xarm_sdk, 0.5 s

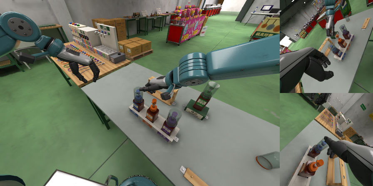R 464 8 1019, 1 -1 -100, 72 69 0, 0, tips 64 96 79, 22 69 98, 5 71 104. L 444 309 1093, 0 0 -100, -57 82 0, 22, tips 15 -28 124, 24 -65 125, 6 -65 126. Base. Head 12 45. Camera 157 17 1343, 70 15 -70, 21 -98 0
right.set_servo_cartesian([464.4, 8.0, 1018.8, 179.8, 0.9, 133.9])
right.set_gripper_position(0)
right.move_thumb(64.5, 95.9, 79.3)
right.move_index(22.2, 69.0, 98.5)
right.move_middle(4.9, 71.3, 104.0)
left.set_servo_cartesian([443.8, 309.2, 1092.8, -180.0, -0.1, -145.2])
left.set_gripper_position(192)
left.move_thumb(15.4, -28.4, 124.4)
left.move_index(24.0, -65.0, 125.3)
left.move_middle(6.5, -65.2, 125.6)
base.move(0.0, 0.0, 0.0)
head.move(12.0, 44.6)

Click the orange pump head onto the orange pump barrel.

right.set_servo_cartesian([458.5, 0.2, 1000.9, 178.1, 5.3, 133.6])
right.move_thumb(64.0, 96.5, 78.9)
right.move_index(22.4, 53.8, 79.8)
right.move_middle(4.9, 54.7, 83.7)
left.set_servo_cartesian([444.0, 309.4, 1092.9, -180.0, -0.1, -145.2])
left.set_gripper_position(195)
left.move_thumb(15.5, -28.2, 124.4)
left.move_index(24.1, -65.2, 125.3)
left.move_middle(6.5, -65.4, 125.7)
